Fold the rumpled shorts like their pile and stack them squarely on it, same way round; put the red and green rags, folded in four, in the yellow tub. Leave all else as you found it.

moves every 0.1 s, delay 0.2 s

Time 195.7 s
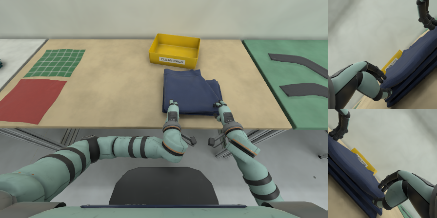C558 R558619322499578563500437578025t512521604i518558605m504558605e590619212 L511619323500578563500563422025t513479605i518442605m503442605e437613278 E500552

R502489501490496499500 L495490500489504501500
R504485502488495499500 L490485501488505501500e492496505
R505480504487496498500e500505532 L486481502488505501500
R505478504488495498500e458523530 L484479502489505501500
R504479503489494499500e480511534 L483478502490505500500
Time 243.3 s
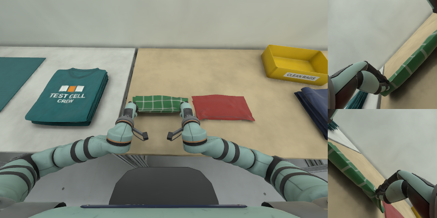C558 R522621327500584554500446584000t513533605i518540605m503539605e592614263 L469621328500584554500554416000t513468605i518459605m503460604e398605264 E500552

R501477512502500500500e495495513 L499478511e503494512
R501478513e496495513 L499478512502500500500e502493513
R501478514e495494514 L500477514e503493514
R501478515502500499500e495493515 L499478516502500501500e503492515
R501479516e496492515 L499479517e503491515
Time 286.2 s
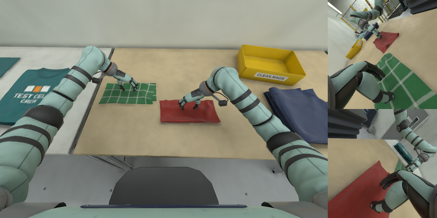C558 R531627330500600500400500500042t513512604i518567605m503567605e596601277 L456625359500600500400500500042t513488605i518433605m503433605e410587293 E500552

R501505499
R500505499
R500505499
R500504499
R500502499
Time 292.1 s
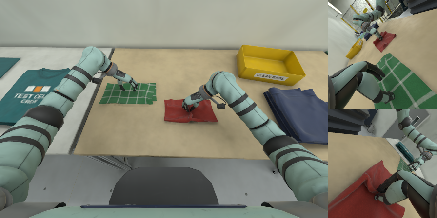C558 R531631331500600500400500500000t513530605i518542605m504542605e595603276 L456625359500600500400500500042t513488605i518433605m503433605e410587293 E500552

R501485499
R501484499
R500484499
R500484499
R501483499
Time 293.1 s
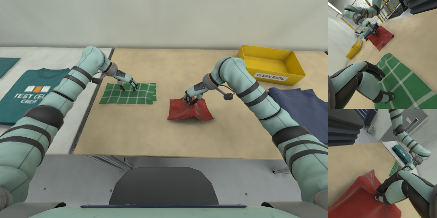C558 R532615331500600500400500500000t513530605i518542605m504542605e599595281 L456625359500600500400500500042t513488605i518433605m503433605e410587293 E500552

R500484500e501491507
R500484499
R500483499
R500483500
R500484500
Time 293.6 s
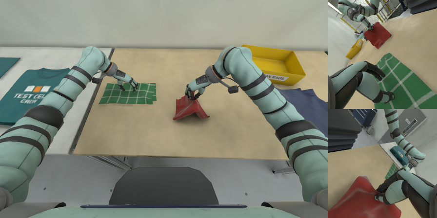C558 R532606331500600500400500500000t513530605i518542605m504542605e601590285 L456625359500600500400500500042t513488605i518433605m503433605e410587293 E500552

R500484500
R500483500
R500483500
R500485500
R500487500
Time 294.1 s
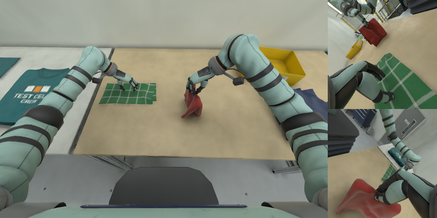C558 R532598331500600500400500500000t513530605i518542605m504542605e602584288 L456625359500600500400500500042t513488605i518433605m503433605e410587293 E500552

R500489499
R500492499
hold
hold
R500498499
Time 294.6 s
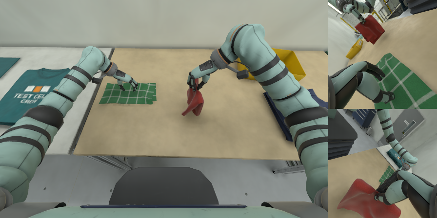C558 R532593332500600500400500500000t513530605i518542605m504542605e602580289 L456625359500600500400500500042t513488605i518433605m503433605e410587292 E500552

hold
hold
hold
hold
hold
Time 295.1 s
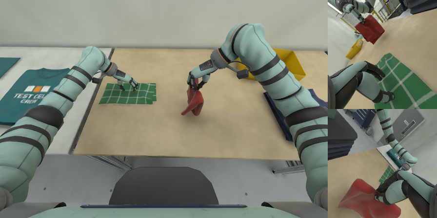C558 R532593332500600500400500500000t513530605i518542605m504542605e602580289 L456625359500600500400500500042t513488605i518433605m503433605e410587292 E500552

hold
hold
hold
hold
hold
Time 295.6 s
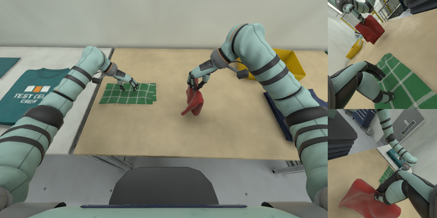C558 R532593332500600500400500500000t513530605i518542605m504542605e602580289 L456625359500600500400500500042t513488605i518433605m503433605e410587292 E500552

hold
hold
L500500499
L499502499
L499503499
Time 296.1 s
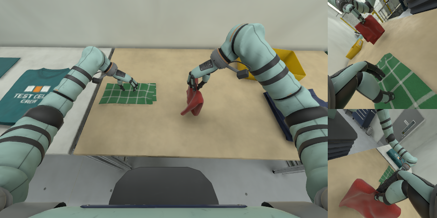C558 R532593332500600500400500500000t513530605i518542605m504542605e602580289 L456626359500600500400500500042t513488605i518433605m503433605e410587292 E500552

L499505499
L499506499
L498506499
L498506499
L499505499
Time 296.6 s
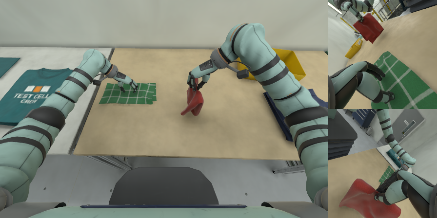C558 R532593332500600500400500500000t513530605i518542605m504542605e602580289 L455629359500600500400500500042t513488605i518433605m503433605e411588292 E500552

L499503499
L499502498
hold
hold
hold
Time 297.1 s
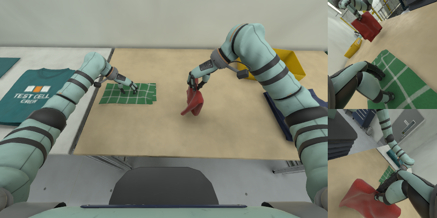C558 R532593332500600500400500500000t513530605i518542605m504542605e602580290 L455631359500600500400500500042t512488605i518433605m503433605e411589292 E500552

L500500499t500493500i500505500m500505500
hold
Li500505500m500505500
Lt500494500i500505500m500505500
Lt501494500i500505500m500505500
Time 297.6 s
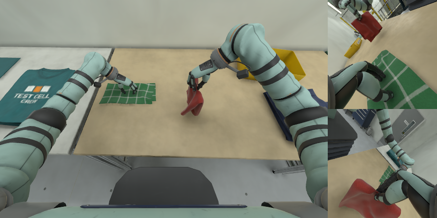C558 R532593332500600500400500500000t513530605i518542605m504542605e602580290 L455631359500600500400500500033t512483605i518437605m503437605e411589292 E500552

Li500505500m500505500
Lt500494499i500505500m500505500
Lt500494499i500505500m500505500
Li500505500m500505500
Lt500496500i500506500m500505500
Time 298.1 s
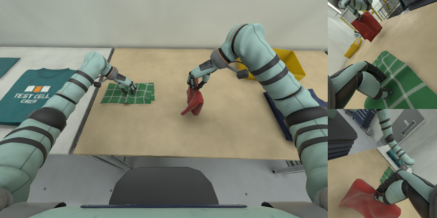C558 R532593332500600500400500500000t513530605i518542605m504542605e602580290 L455631359500600500400500500019t512477604i518444605m503445605e411589292 E500552

Lt500497500i500506500m500505500
Lt500496500i500506500m500505500
Lt500496500i500506500m500505500
Lt500495500i500507500m500505500
Lt500494500i500508499m500506500
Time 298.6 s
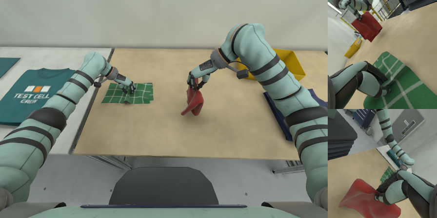C558 R532593332500600500400500500000t513530605i518542605m504542605e602580290 L455631359500600500400500500009t512473605i518451606m503452606e411589292 E500552

L499501499t500493499i500509497m500506499
Lt500497499m500507499
Lt502484495i499510496m501505498
Lt504472488i498516492m501507495
Lt505463481i497521489m501510494
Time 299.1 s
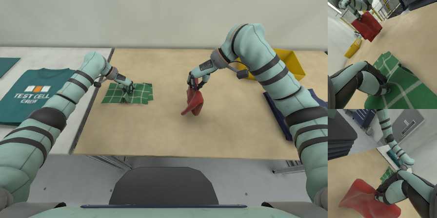C558 R532593332500600500400500500000t513530605i518542605m504542605e602580290 L455631359500600500400500500002t512473605i518459605m503458605e411589292 E500552

Li497520489
hold
Li497520488
Lt506464481
hold
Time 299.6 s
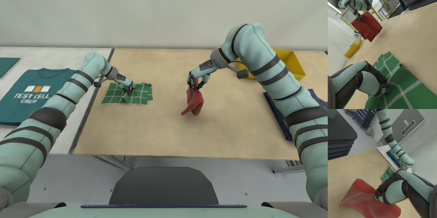C558 R532593332500600500400500500000t513530605i518542605m504542605e602580290 L455631359500600500400500500000t511471605i518461604m505459604e411589292 E500552

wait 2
R500498499 L500499499
R500497499 L500496499
R500496500 L499493499
R500495500 L499490499i497519489
R500495499500501500500 L499488498
R500494499 L499487498
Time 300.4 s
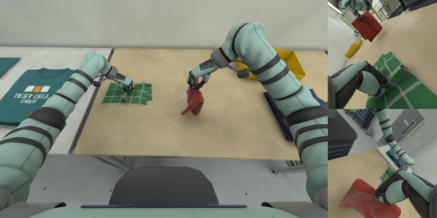C558 R532592332500600500400500500000t513530605i518542605m504542605e602579290 L454630359500600500400500500000t510471605i518461604m505459604e411588292 E500552

R500494500 L500486499
R500494500501501500500 L500485499t507464481
R500494500 L500485499
R500494500500501501500 L500485499
R500493501 L500484499
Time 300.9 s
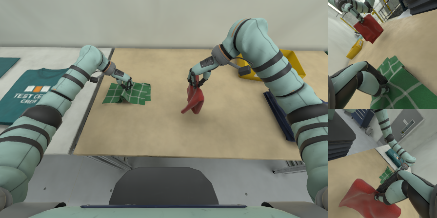C558 R532590332500600500400500502000t513530605i518542605m504542605e603578291 L454623359500600500400500500000t510471605i518461604m505459604e409585293 E500552

R500493501500502501500e497500502 L500483498500499500500
R500494501e497501501 L500483498
R500494501500501501500e498500502 L500482498
R501493501500502501500 L500482499
R501493502 L500482499500499500500
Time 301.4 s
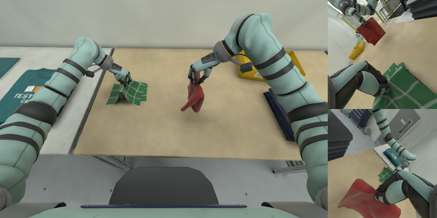C558 R532587334498600500400498504000t513530605i518542605m504542605e602577291 L454615359500600500400500499000t510471605i518461604m505459604e407582294 E500552

R500493503501501501500 L500481498
R500494502501502501500 L500481497
R500493502500502501500 L500481497
R500492503500501501500 L500481498500499500500
R500493503500501501500 L500480498
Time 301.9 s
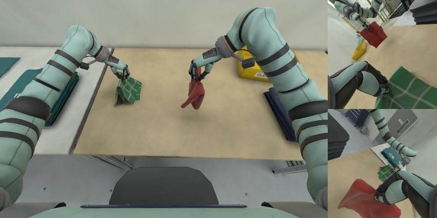C558 R532584335497600500400497507000t513530605i518542605m504542605e602576292 L454605358500600500400500498000t510471605i518461604m505459604e405577295 E500552

R500493503500502501500 L500480498
R500493503501502501500 L500481497499499499500
R501493504501502501500 L500480497500498499500e501494502
R500492504500503501500 L501480496500497498500
R500492504500504501500 L501479496500496497500
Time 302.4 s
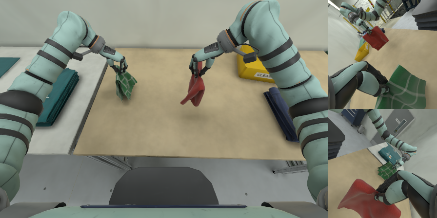C558 R532581338495600501401495510000t513530605i518542605m504542605e602574293 L454594357500600500400500496000t510471605i518461604m505459604e403572296 E500552

R500493505501504501500 L501479495500496497500
R501492506501504502500 L502479494500496498500
R501492506500504502500 L502478493500496498500
R500492507500504501500 L502478493501497497500
R500492506501504501500 L503480493501497497500
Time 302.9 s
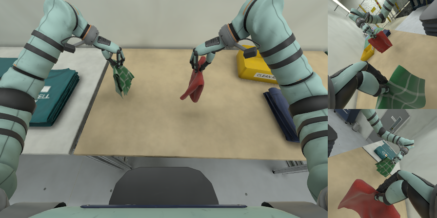C558 R532577342492600502402492517000t513530605i518542605m504542605e601572294 L455584355504600500401504489000t510471605i518461604m505459604e400568295 E500552

R500493505501504501500 L502482494500497498500
R501494504500503501500 L502485495500497498500
R500495503 L502490496
R500497501 L501494497
hold
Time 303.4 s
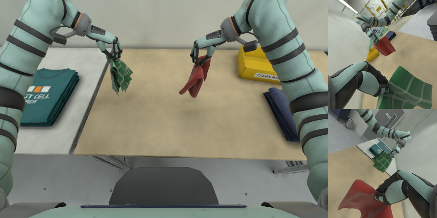C558 R532574345490599502403490524000t513530605i518541605m504543605e600571295 L456575353509600502402509483000t510471605i518462604m505459604e397565294 E500552

hold
hold
hold
hold
hold
